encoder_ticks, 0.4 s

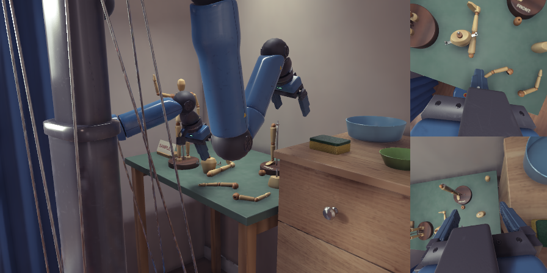R joints -7 7 131 -1 -101 13, 530 -169 284, 60 5 -80, -8 -99 -12, 94. L joints -26 -15 121 -11 -84 25, 407 99 104, 43 0 -90, 0 -100 0, 0. Torso joints 705. Base. Camera -558 -746 474, 73 64 -23, 65 -76 -2
1972,2122,3540,2034,903,2198,94,1748,1882,3430,1925,1092,2334,0,705,0,0,2048

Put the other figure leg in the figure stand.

1970,2123,3539,2032,903,2199,94,1751,1881,3430,1926,1093,2331,0,705,-2,-11,2073
